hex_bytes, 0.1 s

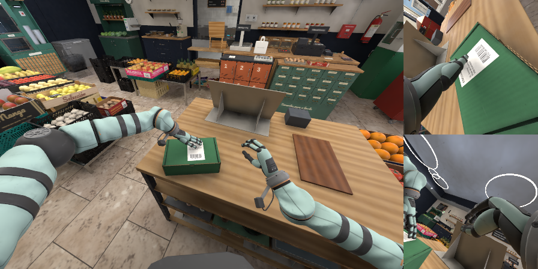R 152 352 312, -45 38 81, -7 -92 39, 14, tips 13 26 104, 18 53 105, 3 53 105. L -87 478 436, -15 98 8, -96 -13 -27, 26, tips 47 -87 63, 22 -120 81, 4 -130 84. Base. Camera 1418, 0 67 74, 100 0 0

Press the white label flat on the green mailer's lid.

800800800800800800D2A80080080080080080080080080080F80B825800800800AFB800800800800800800800800800800800800
